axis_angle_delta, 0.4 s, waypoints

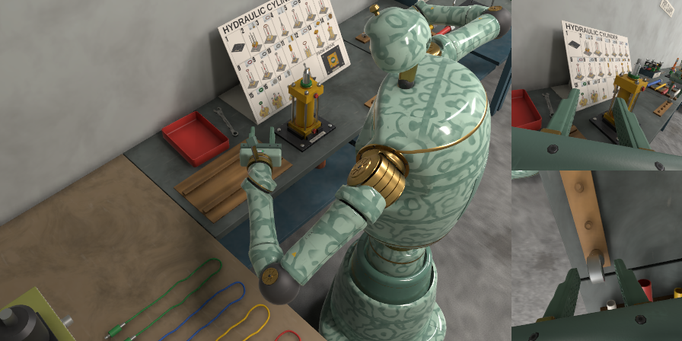R 143 -643 73, 0 1 -100, 92 -40 0, 44. L 434 52 235, 35 -93 -3, -94 -35 0, 44. Base. Camera -29 1064 1271, 30 -61 -73, -92 -40 -4

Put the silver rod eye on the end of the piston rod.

right position: 0.0 0.0 -0.8; rotation: -0.83 -0.54 0.12 0.2
left position: 0.0 0.1 0.0
base: 0.0 0.0 0.0
